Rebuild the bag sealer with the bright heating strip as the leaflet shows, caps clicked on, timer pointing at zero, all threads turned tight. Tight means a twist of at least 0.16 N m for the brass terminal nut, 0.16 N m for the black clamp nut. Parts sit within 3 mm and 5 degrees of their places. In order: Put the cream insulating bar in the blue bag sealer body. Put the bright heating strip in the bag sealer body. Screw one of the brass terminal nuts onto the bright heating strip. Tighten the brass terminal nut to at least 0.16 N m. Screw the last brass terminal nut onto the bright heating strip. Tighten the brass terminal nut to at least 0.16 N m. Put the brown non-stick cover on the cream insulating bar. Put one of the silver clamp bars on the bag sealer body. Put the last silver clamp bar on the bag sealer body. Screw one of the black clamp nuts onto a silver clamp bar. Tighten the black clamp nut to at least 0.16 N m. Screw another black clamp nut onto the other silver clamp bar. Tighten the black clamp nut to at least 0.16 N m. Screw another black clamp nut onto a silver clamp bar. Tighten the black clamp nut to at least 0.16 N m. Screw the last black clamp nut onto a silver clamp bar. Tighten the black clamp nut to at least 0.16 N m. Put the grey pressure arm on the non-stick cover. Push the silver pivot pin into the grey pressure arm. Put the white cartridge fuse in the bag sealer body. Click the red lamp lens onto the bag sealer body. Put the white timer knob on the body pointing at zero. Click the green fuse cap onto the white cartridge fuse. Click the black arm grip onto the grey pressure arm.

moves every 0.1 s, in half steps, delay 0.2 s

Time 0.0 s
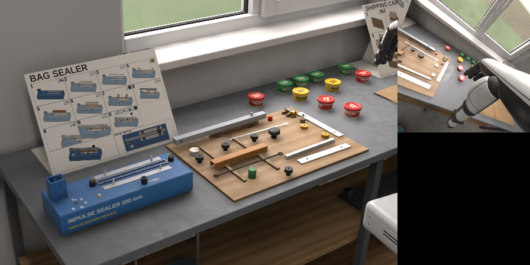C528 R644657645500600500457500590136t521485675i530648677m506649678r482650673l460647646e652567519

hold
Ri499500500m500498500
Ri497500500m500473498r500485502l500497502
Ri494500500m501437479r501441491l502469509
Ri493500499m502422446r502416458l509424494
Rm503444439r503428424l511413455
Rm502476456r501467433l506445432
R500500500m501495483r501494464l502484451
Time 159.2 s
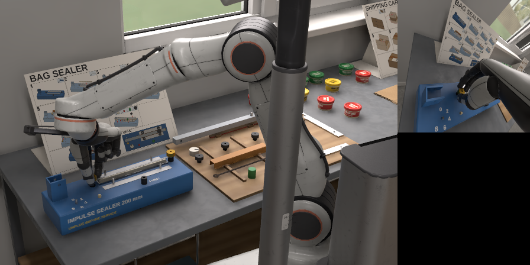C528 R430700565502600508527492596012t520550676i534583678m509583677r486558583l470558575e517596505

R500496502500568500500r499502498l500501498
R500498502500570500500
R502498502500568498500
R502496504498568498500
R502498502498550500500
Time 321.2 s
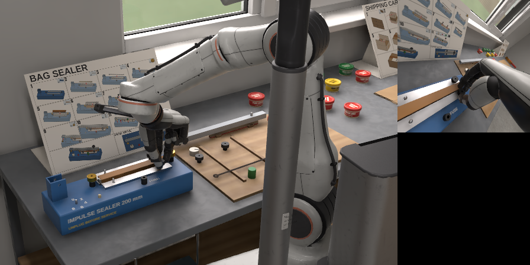C528 R473700586503600508534492594013t516550676i534584678m510585679r486558584l470558576e543589503

R502500500500536500500r499501497
R502498500498558500500t513527490r500502498l500501498
R498498502498540500500i497487495m500486494
R498498502500514500500t513527490i497485495m500490496r500502499
R498498502
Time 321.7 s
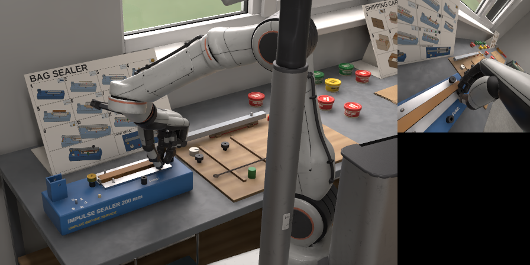C528 R473700586505600506559492580010t516551675i534585678m508580676r486560580l469559572e534591507

hold
Rt511519494i498490497m500493497
Rt503505499i499497499m500498499
Rt500499500i500501500m500501500
Rt500499500i500501500m500501500
Rt501498500i500502500m500501500
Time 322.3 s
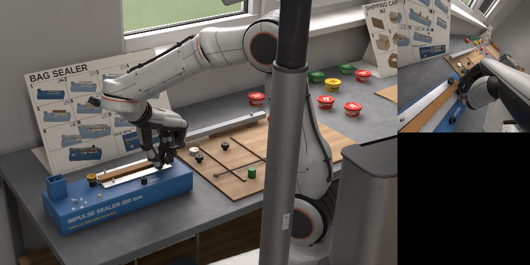C528 R473700586505600506560492580012t515550676i534586678m508581677r486561579l469559572e534591507

Rt501498500i500502500m500502500
Rt503495500i499505500m500507500r500499502l500499502
Rt505494501m501509501r500498506l500498505
Rt505496501i499502500m501509501r500498505l501496506
Ri500499500m501504501r500498509l501498507
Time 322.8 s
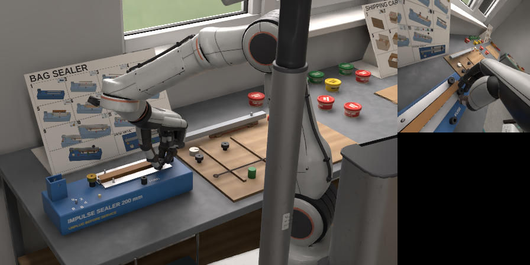C528 R473700586505600506560492579024t517545676i534591678m508588677r486559582l469558574e534591508

Rm500499500r500500506
Rt501500500m500498500r500500505l500500504
Rr500500503
Rr500500503l500500502
Rr500500503l501500502
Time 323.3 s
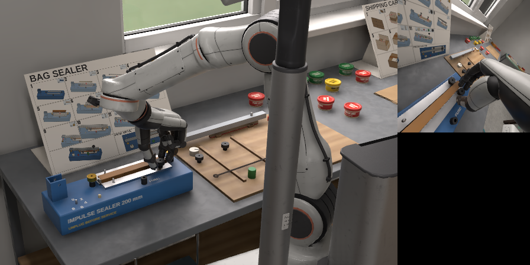C528 R473700586505600506560492580026t521543677i534590678m509590678r486558592l469556582e534591508

R502494500r500499502
R506474504
R512458509500496500500t500497500i500502500m500502500l500500501
R525462523498486500500
R534478536498474502500i500502500
R540488544498468502500
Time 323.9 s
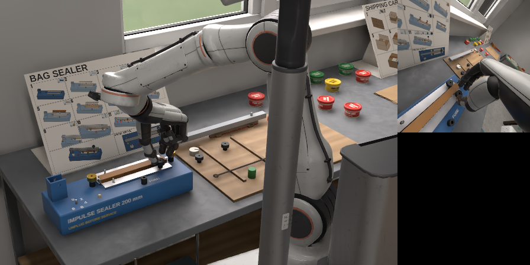C528 R475693588505600506556492582030t521541677i534592678m509592678r486557594l470556584e538590506

R544492546500468502500
R548496550500468502500
R551500552500468502500
R551504554500468502500
R551508554500466502500
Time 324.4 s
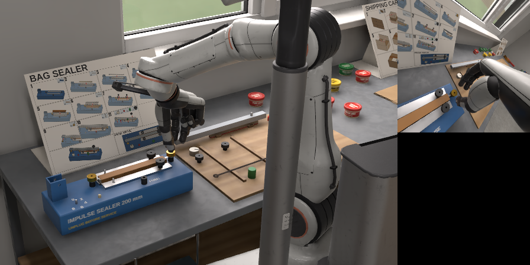C528 R485692600502600504532495595031t521540677i534592678m509592678r486557594l470556585e549588501

R551512554500466502500
R549516552500470502500
R547516552502468502500
R546516550502468500500
R542514542502472500500
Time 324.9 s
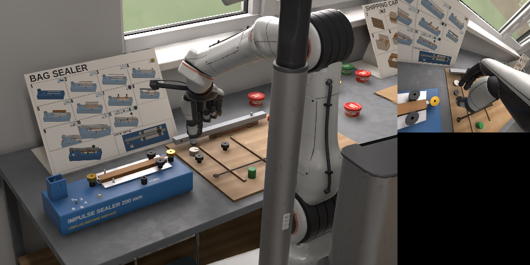C528 R499696616500600502497498600031t521540677i534592678m509592678r486557594l470556585e552588501

R538512538500476500500
R534510536500478502500
R534512536500480502500
R534512536502480500500
R532512533502480500500
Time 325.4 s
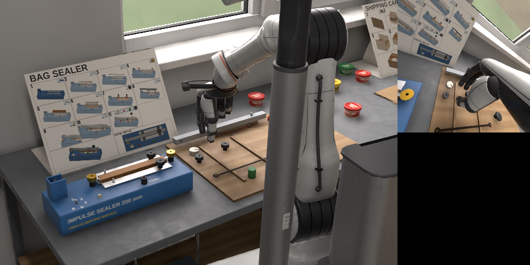C528 R508700625500600500475500597031t521540677i534592678m509592678r486557594l470556585e551589508

R532512533500478500500
R532514533500476500500
R532516533498476500500
R527522527500482500500
R519528519
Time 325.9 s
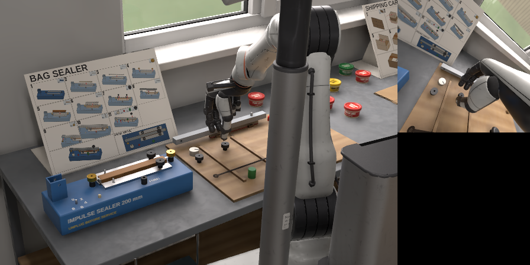C528 R516704634500600499455500589031t521540677i534592678m509592678r486557594l470556585e551591519

R510522508500498500500
hold
R500498498502500500500
R500498498
hold
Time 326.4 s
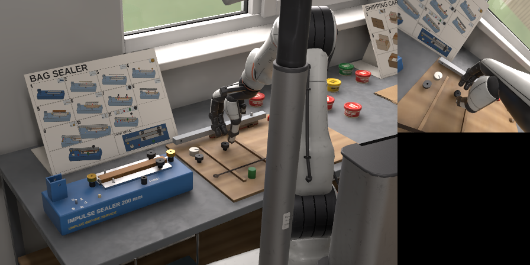C528 R519708638500600499450501586031t521540677i534592678m509592678r486557594l470556585e551592524

R502500498
R502512500
R502528500
R500534498
R500530498
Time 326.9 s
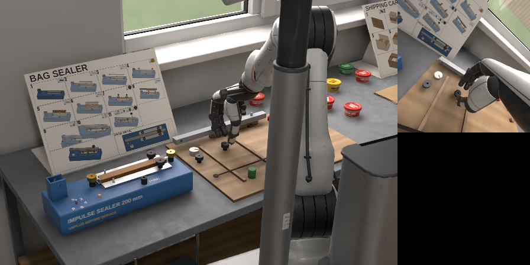C528 R519712638500600499450500586031t521540677i534592678m509592678r486557594l470556585e551593525

R500518498
hold
R502498498
Rt501502500i500498500m500498500
Rt501505500i500494500m500495500
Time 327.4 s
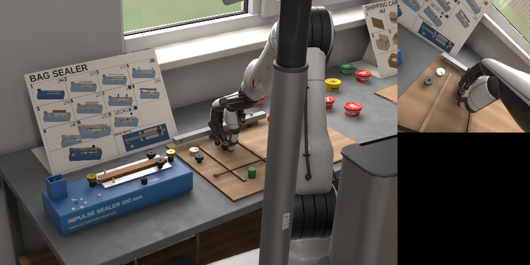C528 R519716638500600500450500586031t521540677i534592678m509592678r486557594l470556585e551593528

R500498500m500495500
Rt500505500i500494500m500495500
Rt500504500i500494500m500495500
Rt500504500i500494500m500495500
Rt500499500i500499500m500494500
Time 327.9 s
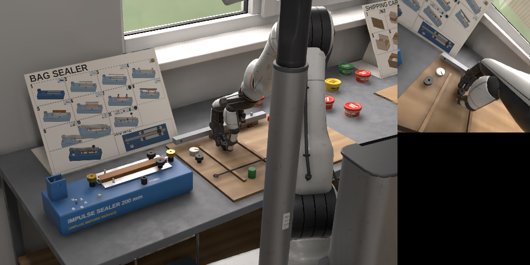C528 R519716638500600500450500586018t521546677i534585679m509585678r486557594l470556585e551594528

Rt500505499i499497499m500498499r500500499l501500499
Rt501512497i499495498m499497498r500500496l501500497
Rt501514496i499494498l501501496
Rt501512497m500496498r500500496
R500484498t502512497i498492498m500494498r500500496l501501496
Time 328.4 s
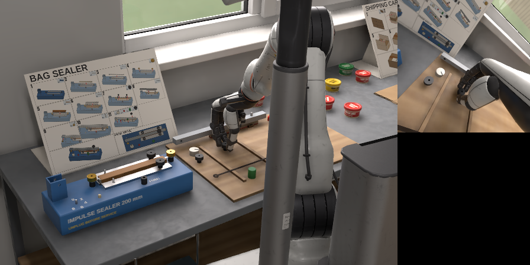C528 R519716638500600500450500586016t521547676i534584679m508584678r486557590l470556581e551594528

R500466498r500500496
R500456500r500500496l500501497
R502460498t502513496i499492497r499501496l500500497
R502474500r499501496l500501497
R500488500r500501496l500501497
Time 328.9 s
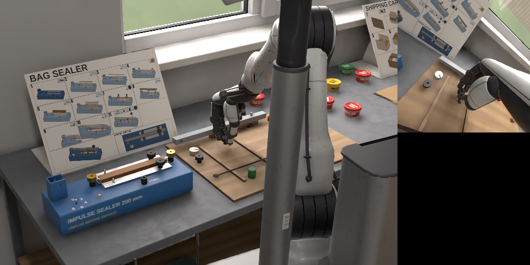C528 R519709638500600500450500586016t521547677i534583679m509583678r486557585l470558577e551592524

Rt502514496i498492497m500494497r500501497l500501497
Rt502515496r500502498
Rr499502498l500501498
Ri498491497
Rr499502499
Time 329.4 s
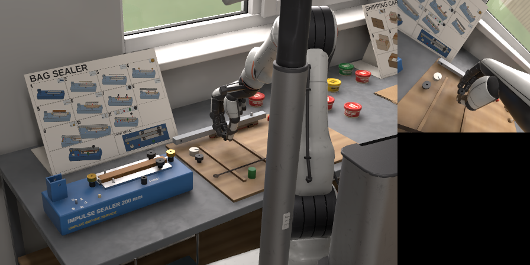C528 R519707638500600500450500586015t521547676i534583678m509583678r485560580l469560572e551592523

hold
R500498498
Rr500501499
Rt502516495m499493497
hold
R496498494500494500500
R481492485500484500500
R469488475500474500500
R462484470500468500500
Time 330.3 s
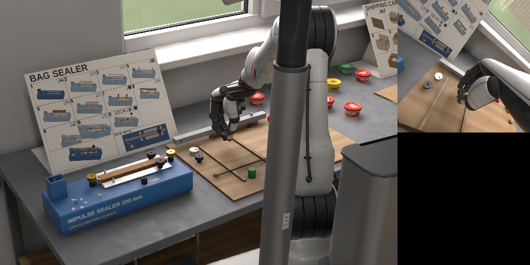C528 R516706636500600500443500582015t521547676i534584678m508583678r486561579l469560572e551592523

R458484468500464502500
R458484468500462502500
R460484470498464502500
R463484472498464500500
R460484470498464500500
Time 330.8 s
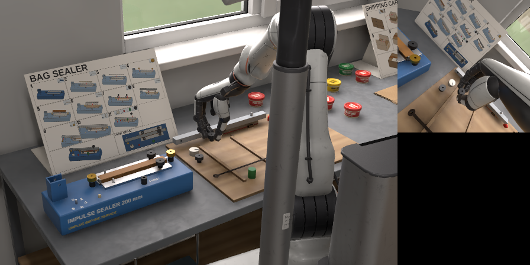C528 R505703628500600500419500559015t521547676i534584678m508583678r486561579l469560572e550592522

R458486468498464502500
R458484468498464502500
R456484466498464502500
R454482464498462502500
R456484464498464500500
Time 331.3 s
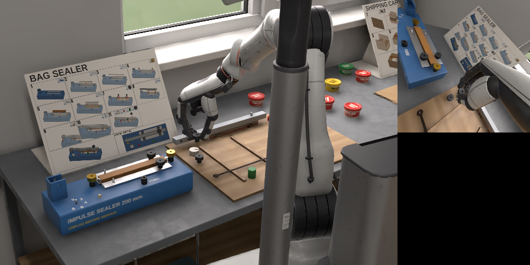C528 R494699619500600501404500528015t521547676i534584678m508583678r486561579l469560572e548592523

R456484466498464500500
R458484468498464502500
R463486472498464502500
R465488474498464500500
R463488472498464500500
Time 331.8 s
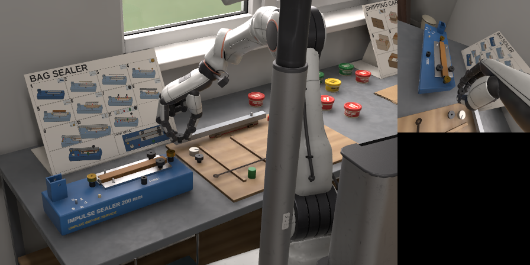C528 R482695611500600501400500494015t521547676i534584678m508583678r486561579l469560572e545593526

R456488466498464500500
R454488462498466500500
R456490464498466500500
R458492468498464500500
R458496468498464502500
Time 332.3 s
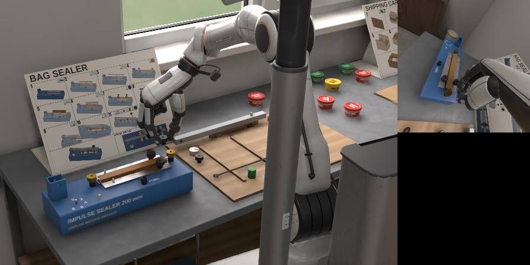C528 R472692603500600501407501464015t521547676i534584678m508583678r486561579l469560572e540596530

R456498466498464502500
R456498466498464500500
R458500468498466500500
R456500466498468500500
R458498466498470500500
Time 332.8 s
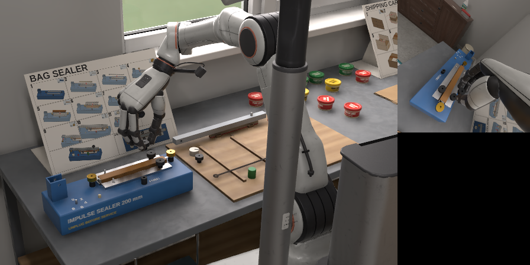C528 R460692595500600500424500435015t521547676i534584678m508583678r486561579l469560572e532600534

R462498470498468500500
R467500474500466500500
R467500472500464500500
R464498470498464500500
R460498468498464500500
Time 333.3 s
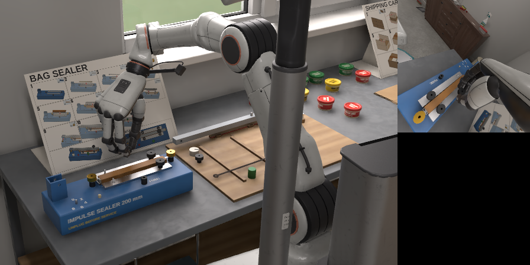C528 R448692586500600500451500413015t521547676i534584678m508583678r486561579l469560572e523605538

R460502470498464500500t501515496i498490497
R465502472500464500500
R471508477500470500500
R479516483500482500500
R487522487498492498500
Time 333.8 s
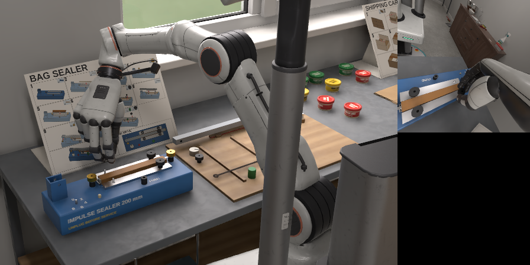C528 R438694579500600500480500402015t520547676i534583678m508583678r486561579l469560572e512612540

hold
hold
hold
hold
hold
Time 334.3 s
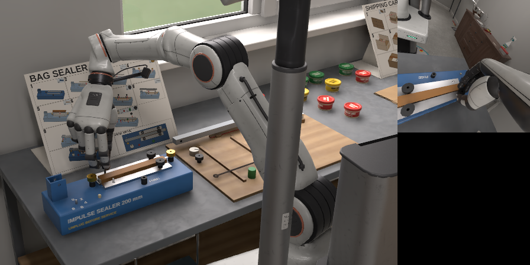C528 R437696578501600499482499402015t520547676i534583678m508583678r486561579l469560572e510614540

hold
R504498500
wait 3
R502500500
R502504498
R502506498t503516495
R504506498
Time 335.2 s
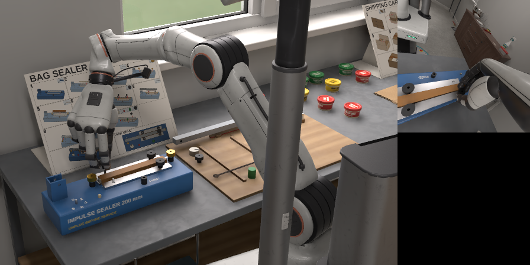C528 R437696578501600499482499402015t520547676i534583678m508583678r486561579l469560572e510614541

R504504500
R502504500
hold
hold
R502498500502500502500
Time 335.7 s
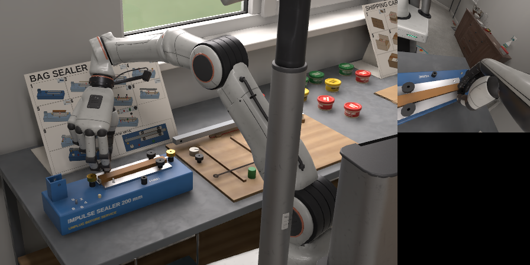C528 R437698578501600499482499402015t521547676i534583678m508583678r486561579l469560572e509614541

hold
hold
hold
R502500502t502512497i499493498m500495498
Rt501504499i500497499m500498499
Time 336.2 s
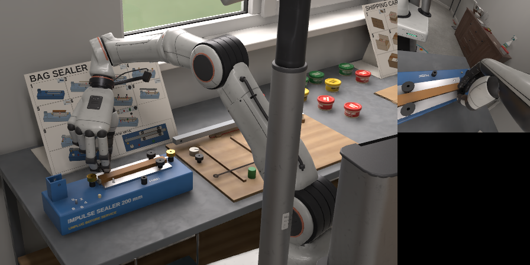C528 R437699578500600500482500402015t521547676i534583678m508583678r486561579l469560572e510614540

Rt500499500i500501500m500501500
R504498500500500500500t500499500m500501500
Rt500498500i499502500m500502500
R502498500t500498500i499502500m500502500
Rt500496500i500503500m500504500
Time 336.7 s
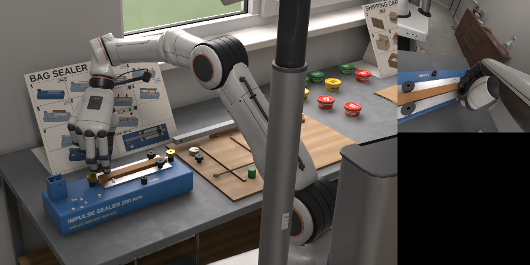C528 R437699578500600500482500402019t521545677i534585679m508585678r486561579l469560572e510614541

Rt500497500m500503500
Rt500499500i500503500m500503500r500499502l500499502
Rt500502500r500498506l501498505
Rt501504500i500494499m501497500r500497514l501496512
Rt501506500m501495500
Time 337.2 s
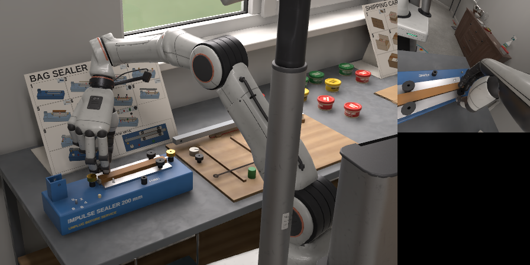C528 R437699578500600500482500402026t520542677i534589679m508589678r486560580l469559573e509614541

Ri500493499m500494500r500499508
Rt500504500i500499500m500494500
Rt500503499i499497499m500498499
Rt501508497i499494498m500496497r500500497l501501498
Rt501514496i498491497m499494496r500500496l501501496
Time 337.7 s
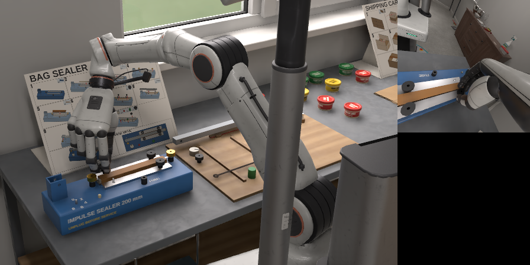C528 R437699578500600500482500402018t521547677i534585678m509585679r486557594l469555584e509614541

Rt501509497i499494498m499495497r500500496
R504498500500506500500t501509497i499494498r500500496l501501496
R504498500500538500500m500495498r500500496l501501497
R504496500500572500500t501511497i498493498r500501496l501501497
R504496498500590502500t502512497i498492498m500494498r500501496l500501497
R504496498502596502500t503512497r500501496l500501497
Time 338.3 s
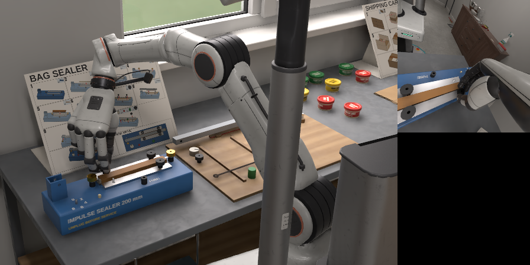C528 R437699578501600499464500407015t520548676i534584678m509585677r486557587l470557578e515609538

R504496498502596504500t503513497r500501496l500501497
R504496498502596504500r500501496l500501497
R506496498504588504500
R504498496504580504500t503513496r499502498l500501498
R504498496504570502500
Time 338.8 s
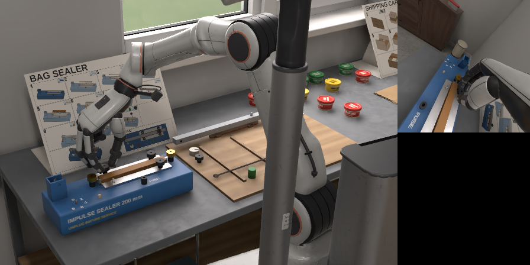C528 R437699578502600498405501469015t520548676i534583678m509584677r486559581l469559573e531595521

R504496498502562502500
R502498498502554502500
R502498498504548500500
R502498498504542500500
R502498498502536500500
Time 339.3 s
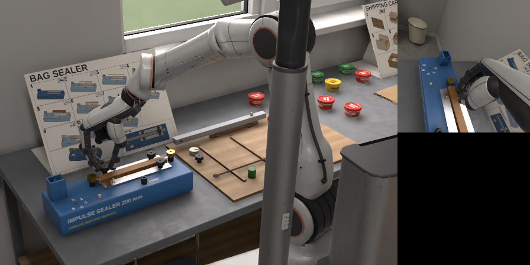C528 R437699577501600498405501533014t520548676i534583678m509584677r486560580l469560572e539590510

R502498498502534500500
R502498498502534500500
R502498498502532500500
R502498498502532500500
R502498498502534498500
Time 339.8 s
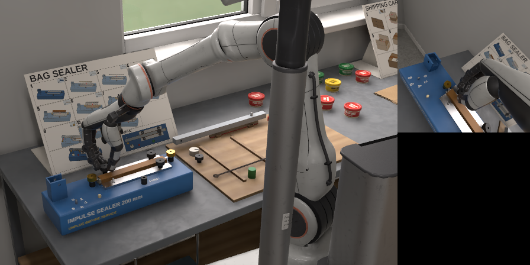C528 R437699577500600499420501559014t520548676i534583678m509584677r486560580l469560572e541589506

R502498498500538498500
R502498498500542498500
R502498498502550498500
R500498498502558498500
R500498500502568498500t505512497i498492497r500501499
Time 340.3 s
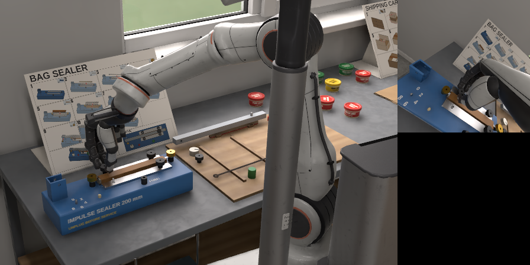C528 R437699577500600499450501587014t520549676i534583678m509585678r486560580l469560572e539590505

R500498500502578498500
R500498500502586498500
R500498500500592498500
R500498500500594496500
R500498500500596496500
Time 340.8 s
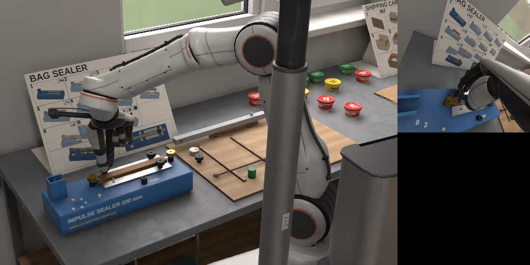C528 R437699577499600500514500599014t521548676i534583678m509584678r486561579l469560572e524594508

R500498500498598496500
R500498502498598498500
R500500502498600498500
R500500502498600498500
R500500500498602498500
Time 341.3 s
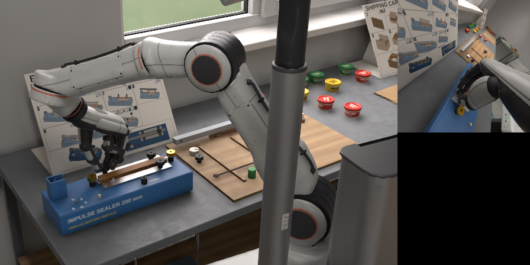C528 R437699578499600501587500549014t521549676i534583678m509584678r486561579l469560572e501609519

R502500502498602500500
R502500502498602502500
R502500502496596502500
R502500502496588502500
R502500500496580502500
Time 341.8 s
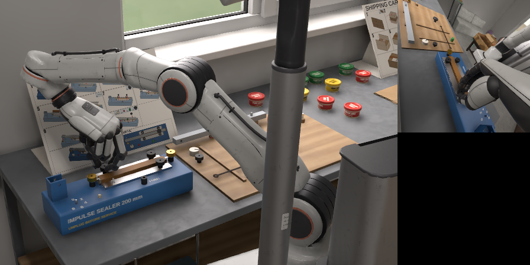C528 R436699578500600501590500457014t521549676i534583678m509585678r486561579l469560572e492626535

R504498500498574502500
R504498500498568502500
R504498500498568504500
R502498500498558504500t502507498i499495498m500496498
R502498500498536504500t500502500i500499500m500499500
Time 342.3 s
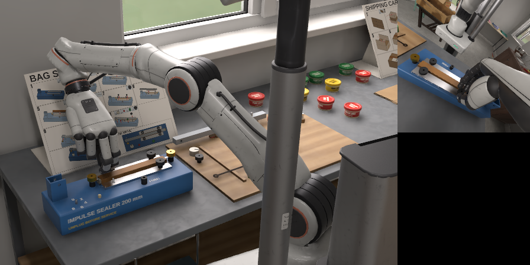C528 R437699578502600501535500406014t521549676i534583678m509585678r486561579l469560572e499625542

Rt500499500i500501500m500501500
Rt500498500i500501500m500501500
Rt500498500i500502500m500502500
Rt500497500i500502500m500503500
Ri499503500m500503500
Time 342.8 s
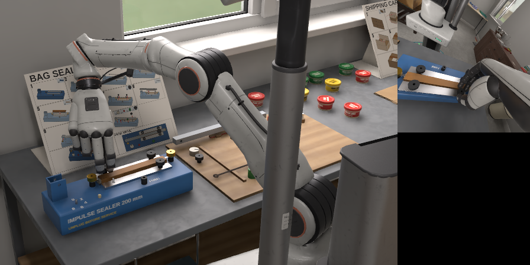C528 R437699578501600500520500402017t521547676i534585678m509586678r486561579l469560572e502622542

hold
hold
Ri500501500r500499502l500499502
Rt501499500r500497509l501497508
Rr500498507l500498505
Rr500499504l501498508
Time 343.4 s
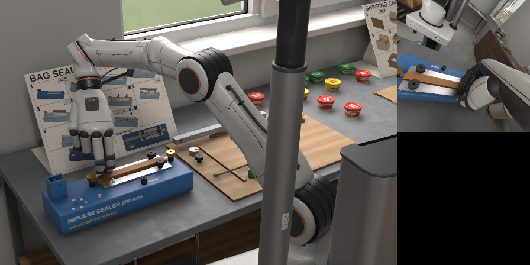C528 R437699578500600500520500402023t521545676i533589678m509589678r486559582l469558575e502622542

Rr500498505l501499506
hold
R502498500500492500500r500498504
R504496498500466500500r500500503l500499501
R502496498500442500500
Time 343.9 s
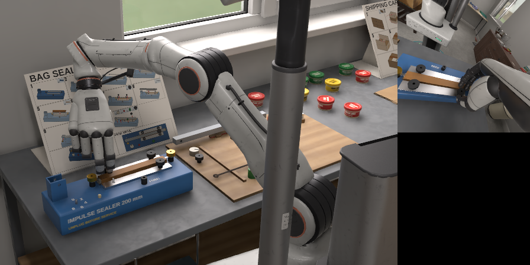C528 R437699578500600499522499403024t522544676i533589678m509589678r486556591l470556584e501622542

R500498498500432500500r500501502
R500500498500432498500
R502500498502428498500l501500500
R502502496502422498500
R504500496502414498500
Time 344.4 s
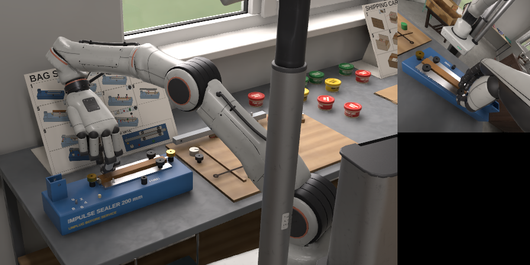C528 R436699578499600499574501433024t522544676i533589678m509589678r486557594l469555584e494627538

R504498496502404498500
R504498496502398498500
R504496496502396498500
R504496496502398500500
R502496496502400500500
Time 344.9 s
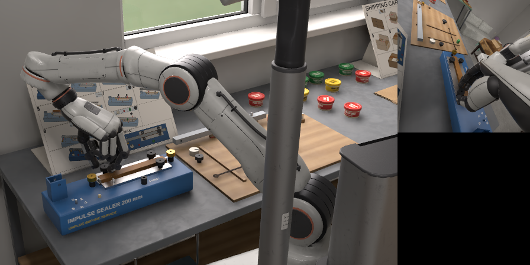C528 R436699578500600498599500516024t522544676i533589678m509590678r486557594l470555584e496615524

R502496498502402500500
R504494498502402502500
R504494498502402502500
R504496496502404502500
R504496496502406504500
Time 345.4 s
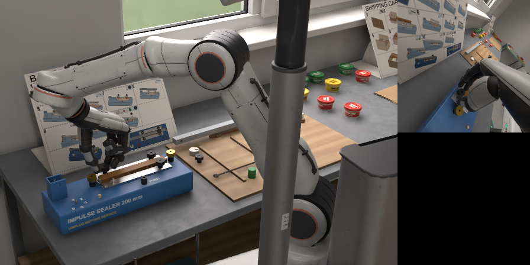C528 R437699578501600499546501589024t522544676i533589678m509590678r486557594l470555584e515598511

R506496496500406504500
R506496498500412504500
R504496500500422504500
R504496500500432504500
R504496500500442504500
